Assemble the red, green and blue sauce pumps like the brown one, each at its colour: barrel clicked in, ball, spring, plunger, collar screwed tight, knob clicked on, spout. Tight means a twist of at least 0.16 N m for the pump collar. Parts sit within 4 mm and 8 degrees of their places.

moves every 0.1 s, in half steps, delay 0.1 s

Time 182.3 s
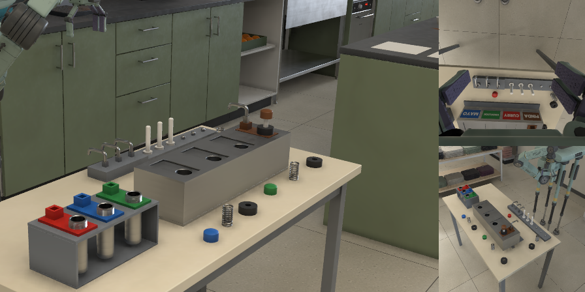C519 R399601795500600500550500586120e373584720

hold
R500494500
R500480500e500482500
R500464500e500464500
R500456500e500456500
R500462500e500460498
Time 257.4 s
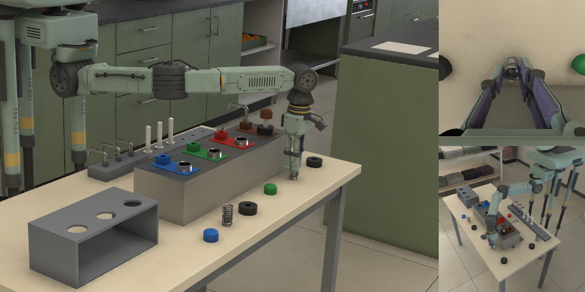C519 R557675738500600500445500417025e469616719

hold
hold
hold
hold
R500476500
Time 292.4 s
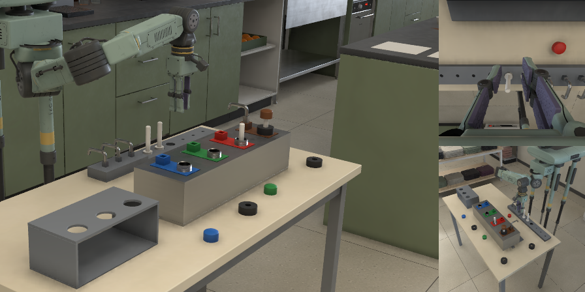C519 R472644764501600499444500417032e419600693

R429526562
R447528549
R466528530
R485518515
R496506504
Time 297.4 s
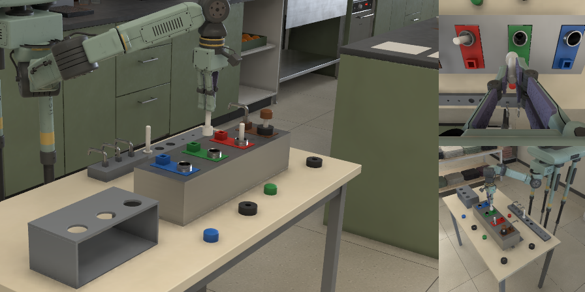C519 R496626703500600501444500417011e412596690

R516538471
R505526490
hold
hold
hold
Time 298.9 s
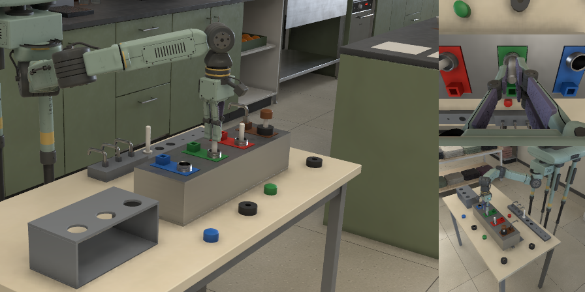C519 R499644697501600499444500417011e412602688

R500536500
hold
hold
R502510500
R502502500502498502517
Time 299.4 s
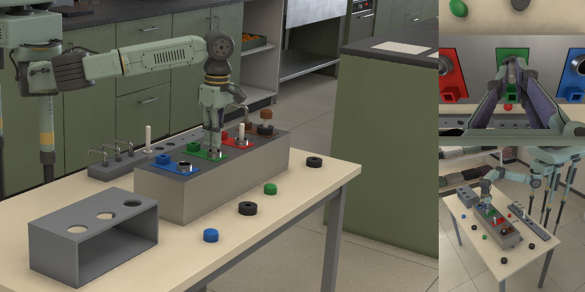C519 R499647697501600499444500417011e411604687

hold
R500500502
hold
hold
hold
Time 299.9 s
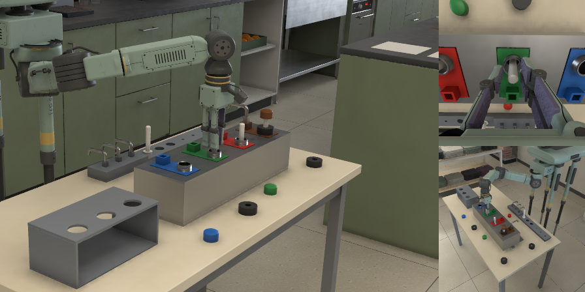C519 R499647697500600500445500417028e411604687

hold
hold
R498480502
R492458508500500500504
R480440529
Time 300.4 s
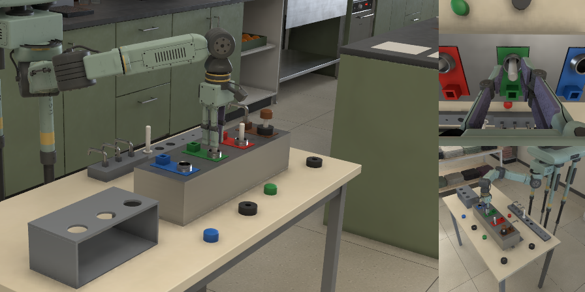C519 R499644698500600500445500417028e411604687

R465440550
R452456567
R444476577
R439494584
R441504583
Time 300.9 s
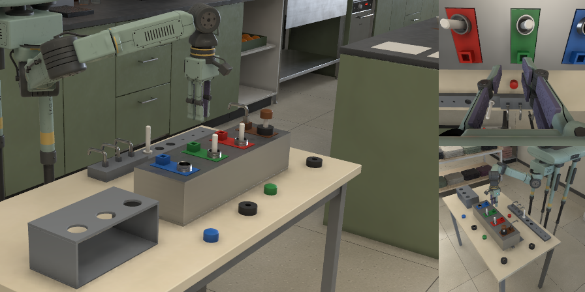C519 R487633714501600500445500417032e405596687

R441508583
R441510581
R439510584e486496497
R441510583e492494500
R439510586e496490504
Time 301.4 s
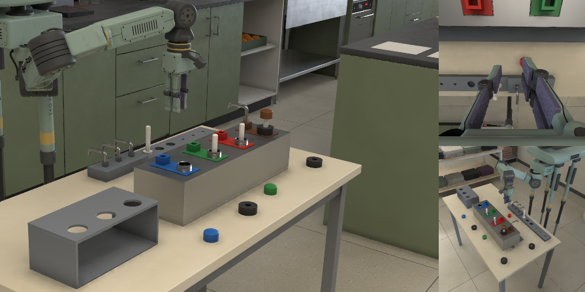C519 R471635736501600500445500417032e399593686

R441510583e500488506
R441516581e506488508
R442522579e515494509
R448540573e532524502
R455554563e538536500
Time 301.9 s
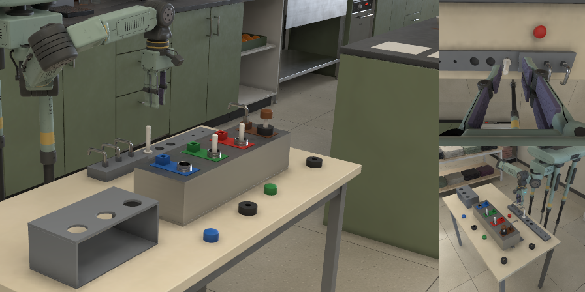C519 R455640758501600499445500417032e399590687

R472556540e526528499
R487546519
R496526506
R500508502
hold
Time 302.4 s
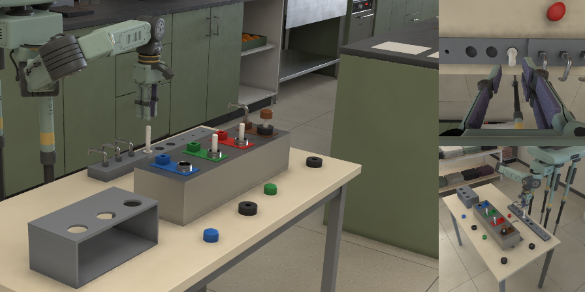C519 R450651765500600500445500417032e405596687

hold
R500518500
R500536500
R500548500
R500548500
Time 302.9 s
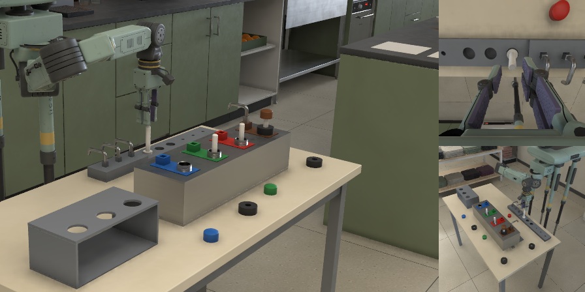C519 R450656765500600500445500417032e405598687

R500542500
R500536500
R500522500
hold
hold
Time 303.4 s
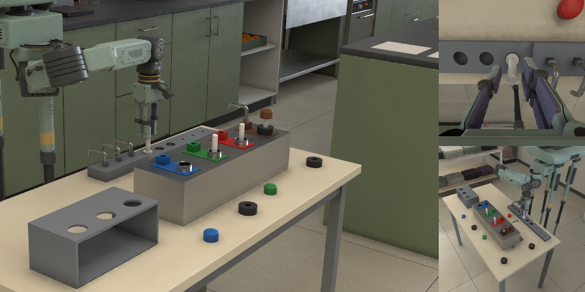C519 R450665765500600500445500417032e406601686

R500500500500500500468
hold
hold
hold
hold
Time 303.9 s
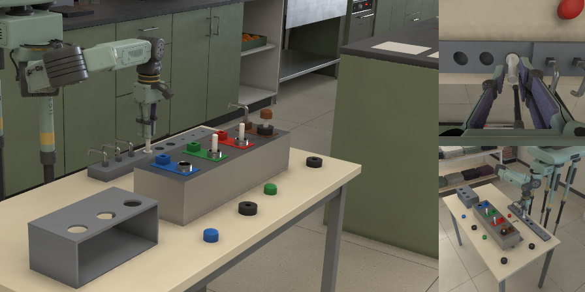C519 R450665765500600500445500417018e406601686

hold
hold
hold
hold
hold
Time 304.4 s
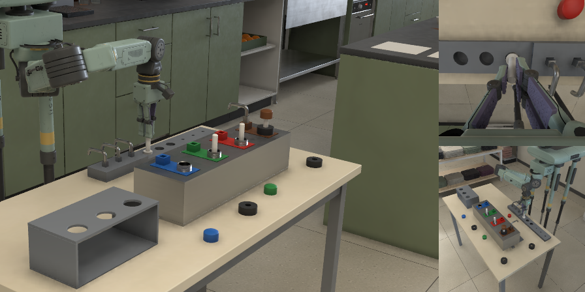C519 R450665765500600500445500417011e406601686

hold
hold
R500476500
R502450496
R507428482e482482499
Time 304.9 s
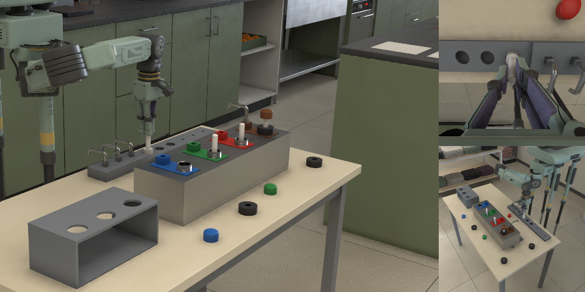C519 R450661765500600500445500417011e406600686

R512416461e470484494
R520424435e459494486
R527442414e455504483
R531460402e457512482
R532468398e461514484
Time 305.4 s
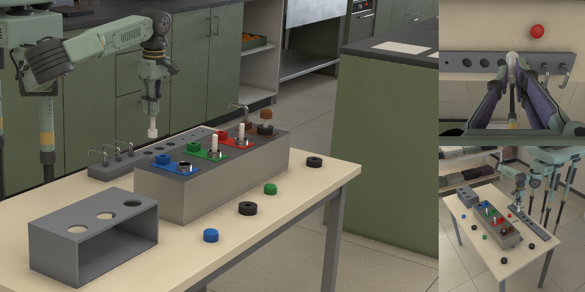C519 R455643749500600501445501417011e397598683

R534474398e469512488
R534474396e471504492
R532476396e468478502
R532476396e474474505
R534474396
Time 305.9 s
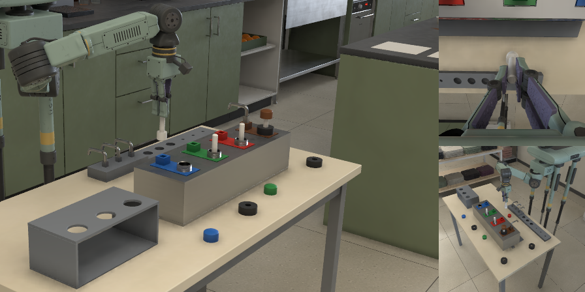C519 R464636722499600501445500417011e388599681

R534474398
R534476396
R532476398
R532476398
R534476396
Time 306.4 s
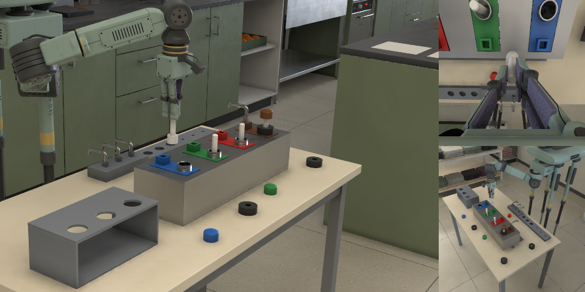C519 R473628694500600501445501417011e388597681

R534488398
R535502402
R524524431
R512536463
R505526486
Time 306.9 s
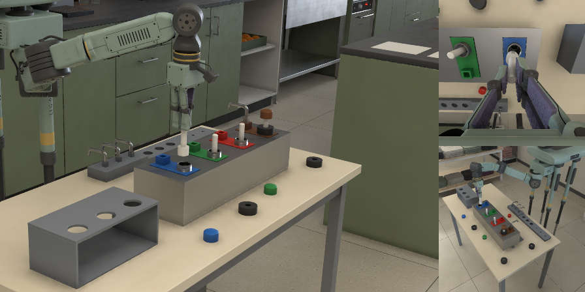C519 R480629671500600501445501417011e396598683

hold
hold
hold
R502508500
R502516500
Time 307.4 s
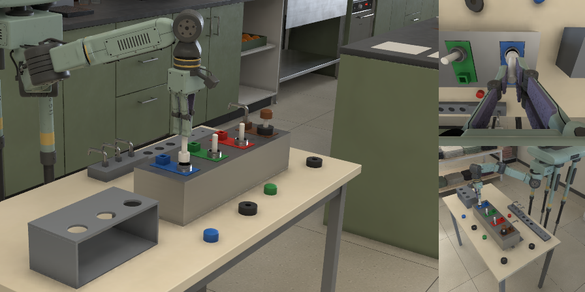C519 R481631670500600500445500417011e396599683

R502522500
R500524500
R500530500
R502540500e492510494
R502550500e488506495
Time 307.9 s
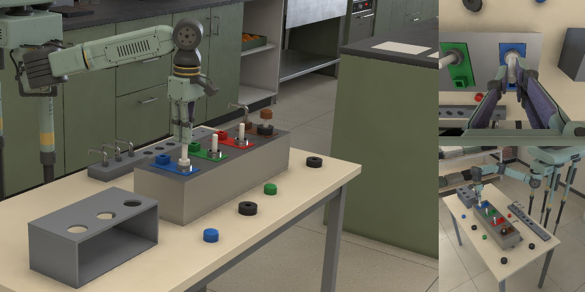C519 R481637670500600500445500417011e395602681

R500554500e488510493
R500552500e490516493
R500548500e494520492
R500534500
hold
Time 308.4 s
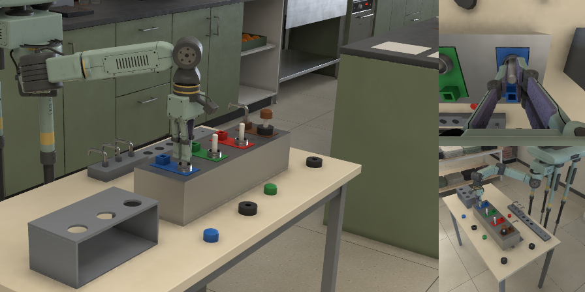C519 R481647670500600500445500417011e393604680

hold
R500508500
R500502500500500502516
R500500500
hold
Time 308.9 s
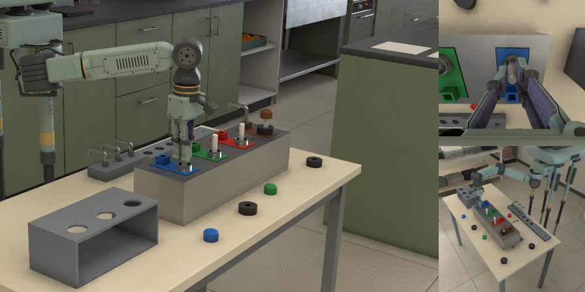C519 R481647670500600500445500417015e393604680

hold
hold
hold
hold
hold
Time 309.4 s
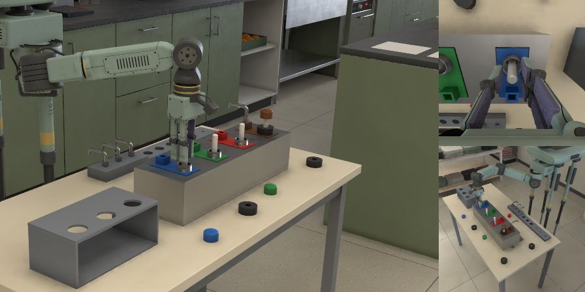C519 R481647670500600500445500417027e393604680

R502476504
R505450510500498500539
R510430531
R517424555500496500500
R524436575500496500500
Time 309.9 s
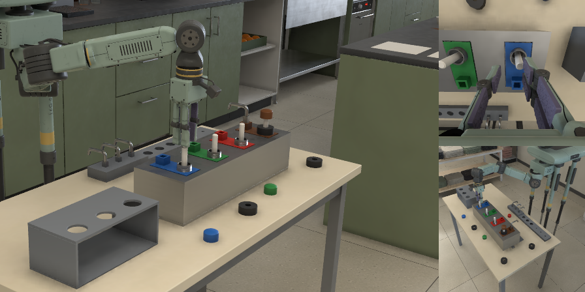C519 R483636675500600500446500416038e395599682

R529454590
R534476598500498500500
R534486604500496500500
R534494606
R534496604502498500500
